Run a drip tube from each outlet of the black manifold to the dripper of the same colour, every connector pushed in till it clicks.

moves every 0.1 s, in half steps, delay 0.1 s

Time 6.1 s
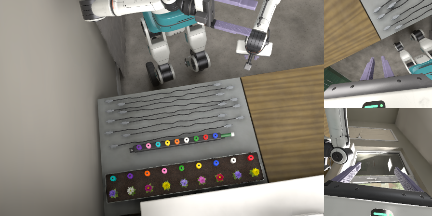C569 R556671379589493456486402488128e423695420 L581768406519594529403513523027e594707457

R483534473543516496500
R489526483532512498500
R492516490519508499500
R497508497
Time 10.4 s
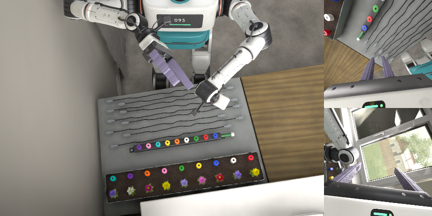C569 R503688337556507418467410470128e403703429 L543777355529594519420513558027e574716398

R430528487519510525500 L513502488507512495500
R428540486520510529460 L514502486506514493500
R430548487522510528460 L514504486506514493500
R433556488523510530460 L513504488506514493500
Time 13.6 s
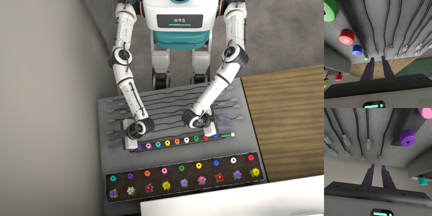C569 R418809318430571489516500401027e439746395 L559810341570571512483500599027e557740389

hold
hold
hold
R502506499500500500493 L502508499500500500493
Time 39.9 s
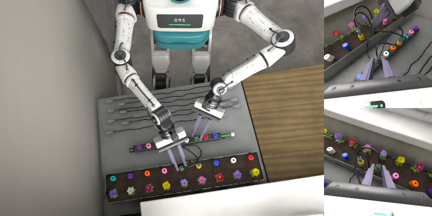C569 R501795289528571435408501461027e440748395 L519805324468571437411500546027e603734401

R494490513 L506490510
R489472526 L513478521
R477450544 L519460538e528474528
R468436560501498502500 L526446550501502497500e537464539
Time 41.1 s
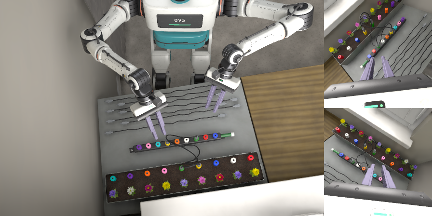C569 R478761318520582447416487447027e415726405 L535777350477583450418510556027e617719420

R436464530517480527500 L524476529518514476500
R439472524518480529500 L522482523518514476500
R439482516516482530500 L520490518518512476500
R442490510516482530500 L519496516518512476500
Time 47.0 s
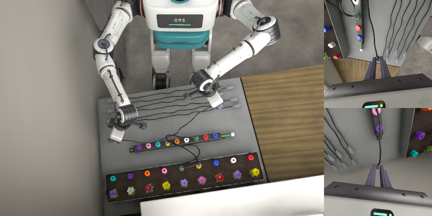C569 R424791320459590486477475406014e424734399 L544782356534594497459517589014e582712402

R532466478481520473500 L470448499481486527500e537480528
R530468479481520475500 L467452498481486529500e535484527
R532468478483520474500 L466458496481484529500
R532472478483522473500 L467464494481484527500
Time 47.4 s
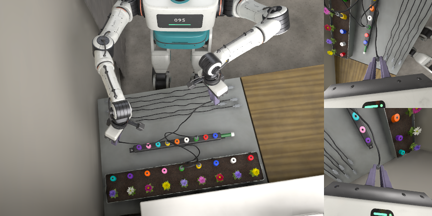C569 R431783315474594478458469415014e424731400 L538771356514598486445520581014e590707408

R532476478481522473500 L465468493481484527500
R532478478481520475500 L461474490480484530500
R534480478483520474500 L460482486480486530500
R536482477483522473500 L461488483481486529500
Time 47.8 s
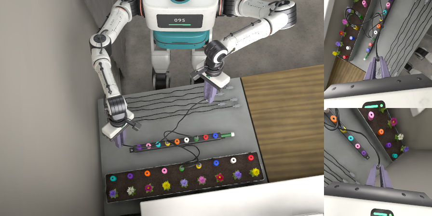C569 R438777311489594469439469428014e422730401 L530763354497596471431519570014e596706412

R533486476483522473500 L457498478481484527500
R532488477483520474500 L455508473479484528500e510502504
R533492476481520475500 L452524465479484528500
R535496475481520475500 L450534460481486527500
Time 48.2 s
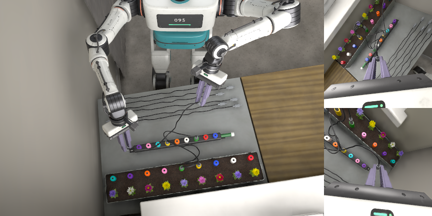C569 R446774306501591458422474443014e419730402 L521763349482588456420513559014e599707414

R535502473483520473500 L449552454482488524500
R536508471483520473500e484512502 L449562447484488524500
R535516469481522473500 L453572446487490520500
R536520466481522473500 L459578445489492515500e462534459
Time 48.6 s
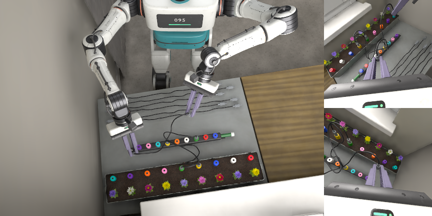C569 R453774300510583445410484459014e414733403 L510773339471577443413504549014e597711409

R535534458483520474500 L463580444493494509500e457538457
R531548453484518476500 L467580444495496504500e455544458
R526554453490512485500 L474572450e460544464
R520552460495506493500 L480560461498500501500e467540472
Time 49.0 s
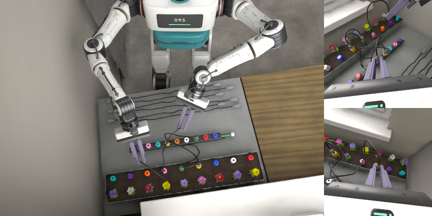C569 R460781291515573433403498475014e414739402 L501790328468571437411500545014e588719400

R512538471 L489542472
R506524483 L493526483
R501510493 L497510493
R501502497
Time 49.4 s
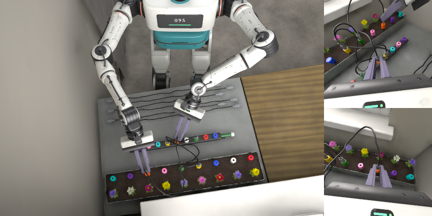C569 R464790284516571431403500478014e420745398 L498800322468571437411500545014e583726395

hold
L500500500
hold
R499498498 L497502497
L494502496
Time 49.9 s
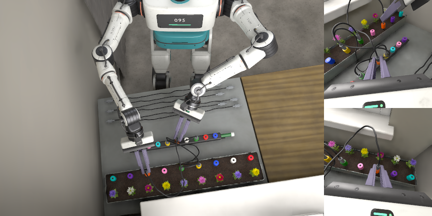C569 R464791284516571431403500478014e421745398 L498801321468571437411500545014e582726395

R499502498 L497504497
R499504498 L499506498
R500508500 L502508499
R500512500 L500512500
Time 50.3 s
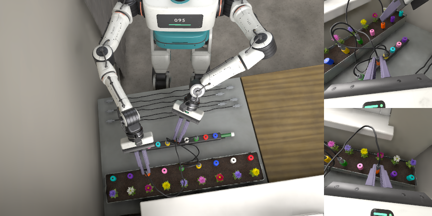C569 R464791284516571431403500478014e421745398 L497802321468571437411500545014e581727394

R498516501502500499500 L500514500502500499500
R498520501 L502516499
R498526501504500500500 L503522501504500499500
R498532501507500501500 L503528501506500498500
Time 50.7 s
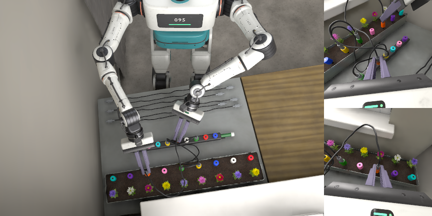C569 R464793284516571431403500477014e421747398 L497803321468571437411500546014e581728394

R497540499 L504536499
R496552500510500503500 L504544500507498497500
R496562500512500504500 L504552500511498496500
R494574500 L506560500e484512493
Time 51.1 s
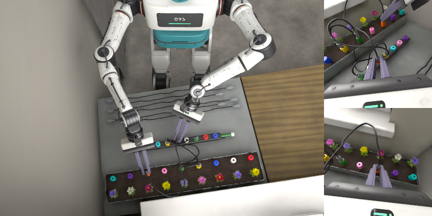C569 R464794284517571432403501477014e422748398 L497804321468570437411500545014e581730394

R494574500512502504500 L507560501511500496500
R494580500517502504500 L507564501
R492582501 L509566501514498492500
R492578501 L507564501
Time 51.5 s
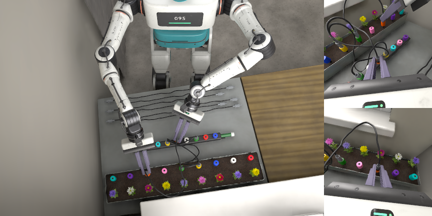C569 R464795284516570431403501478014e423749397 L497805321467570437411500545014e581730393

R494560500514500503500 L504550500511498496500
R496538501510500503500e503498497 L502532499507500497500
R498520501505500502500e499488498 L502518499505500496500
R500504500503500503500e499492503 L499506498503500497500
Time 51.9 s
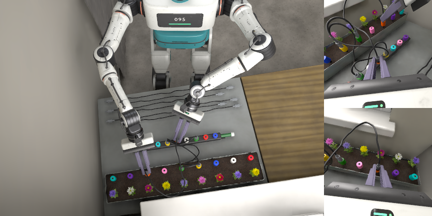C569 R464795284517570431403501477014e421748398 L497805321468570436411500545014e581730393

R500498500501500502500e498496501 L499500498501500497500
R500494500 L497498499
L497496499500500500500
hold
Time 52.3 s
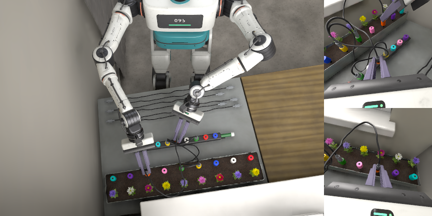C569 R464795284516571431403500477014e421747398 L497805321468571437411500545014e581729394

hold
R500498500500500500513 L499500498500500500513
R500502500
L500502500
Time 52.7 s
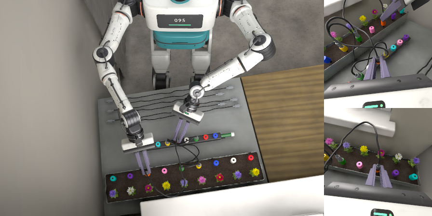C569 R464795283516571431403501477018e421747398 L497805321468571437411500545014e581729394

hold
hold
R499502503 L501500502
R497490514 L506490510
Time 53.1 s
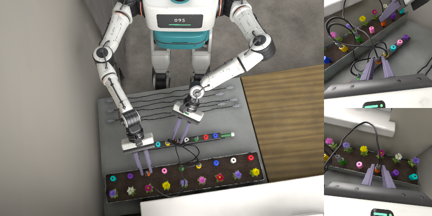C569 R464795284516571431403500477027e421747398 L497805321468571437411500545027e581729394

R493472526 L511474523
R489450548501498502500 L523454540
R483436565503496503500 L530442553499500498500e543454532
R479428571507494508500 L534434559502502495500e542446539
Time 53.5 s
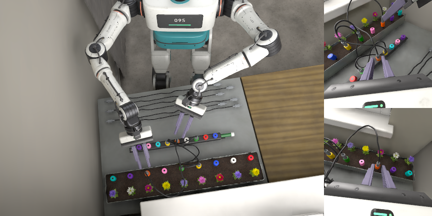C569 R462787291516571431403499477027e414743401 L501798327468571437411500545027e586725396

R479426571510490513500 L537434561507504491500e541448544
R480428568513486516500 L543436558509506490500e542454546
R477432567516482519500 L545438558510508487500
R477438561518480523500 L547438559513508484500
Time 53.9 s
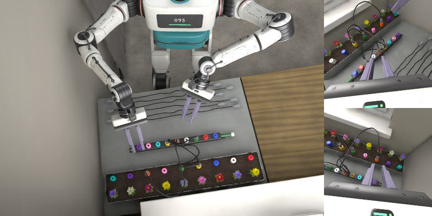C569 R457771306514577438405492468027e405733408 L509784340471575441412504548027e595714406

R477448555519480525500 L549440558514510481500
R477456546519478527500e521458504 L555446556515512479500
R479464539519478527500 L557452551516512476500
R481474533519480527500 L557458546518514476500
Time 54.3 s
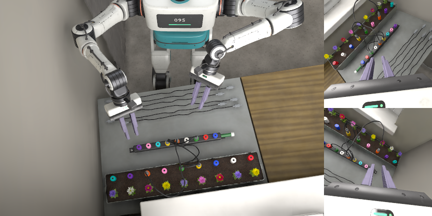C569 R452760317507586450415480452027e406725410 L520771352477584451418511556027e603709415

R481484529519480527500 L556466542520514475500
R481488523517480527500 L557474535520514475500
R482492520517478526500 L555482530519514473500e495486509
R482500520517478526500 L551490525519514473500e489486504
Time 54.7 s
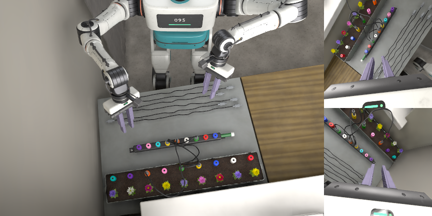C569 R448756323496593463428472436027e413719409 L532764361489593465427516566027e606707419

R483504517517480527500 L548496522519514473500e486490497
R483508516517480527500 L548504517519514473500e484494493
R484512513519480525500 L549508515519514473500
R484518513519480525500 L546512512519514473500
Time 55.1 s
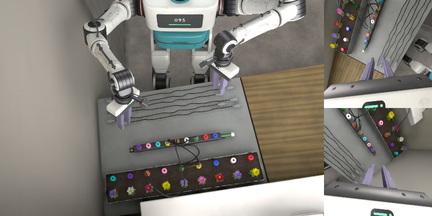C569 R444757327483595473446469422027e420717407 L543764365505598478438520576027e604705419

R484522513517478527500 L542518509519514473500
R484526513517478527500 L543524506517514474500
R484532513517480526500 L543526504517514474500
R484538513517480526500 L541532505518514476500
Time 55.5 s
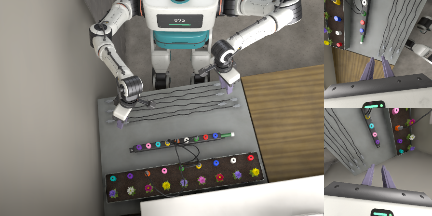C569 R440762330468593482466471411027e425718405 L553768367523597491451519585027e600705416

R484542513517480527500 L538536502518514476500e477506479
R486546514519478527500 L539542500517514474500
R485552517519478525500e503514492 L537546500517516474500
R483562517517480526500e500516494 L536552499517516474500
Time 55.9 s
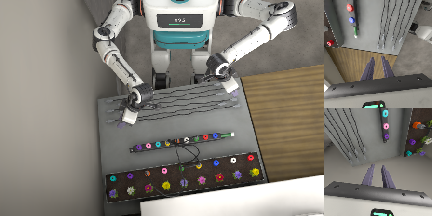C569 R437772333452587488486479403027e427722403 L561776368540591501464515592027e595707411

R484566519516480524500e496522491 L533558497517514474500
R485576523518480523500e494530490 L531564496518514476500
R485582527516482524500e494528491 L529570497516514476500
R488588530514484520500 L525576497515512477500
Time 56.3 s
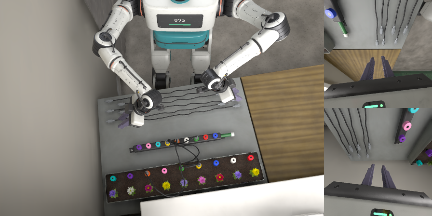C569 R434788338438578490504490401027e426726401 L568789367558581507477508597027e590712404

R489588532513486516500 L520580496513512480500
R490582530509490512500 L514576497511510485500
R493568526505494507500 L508564499509506490500e473536476
R497546520503498503500 L504544499
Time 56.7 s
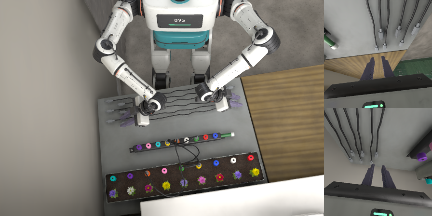C569 R431806344431571489514499401027e425734399 L572806367569572510485500599027e583722397

R499528513 L500528500
R500512506500500500500 L500514500
hold
R500500500
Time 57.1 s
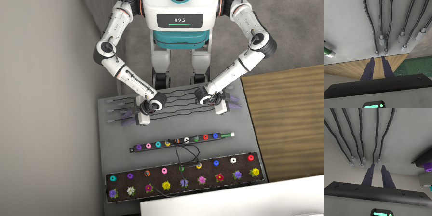C569 R431811347430571490515500401027e424737399 L573811367570571511485500599027e580726394

hold
R499500498500500500493 L500500500500500500493
R499504498 L498502501
R500510500500502500500 L498506501
R500516500 L500508500
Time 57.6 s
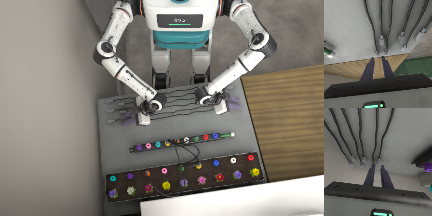C569 R431812346430571490515500401020e424737399 L572812367570571511485500599027e580726394

R502520499500502500500 L500512500
R502516499 L500512500
R500510500 L500512500
R500506496 L500512500
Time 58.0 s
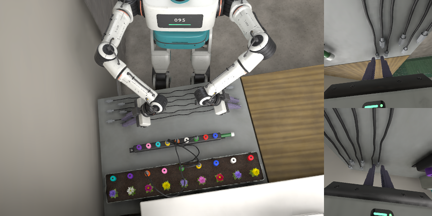C569 R431815346430571491513500401020e425740398 L572814367570571511485500599020e580728394

R501504493 L500514500
R502506495 L500512500
R499508498 L500510500
R500508500 L500508500
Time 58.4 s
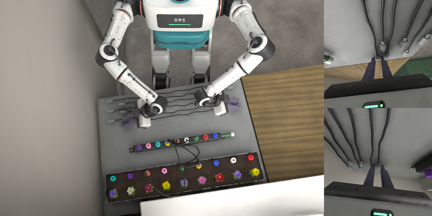C569 R431816345430571491513500401020e426741397 L572817367570571511485500599020e580729393

R500508500 L500506500
hold
hold
R500502500500500500480 L500504500500500500480
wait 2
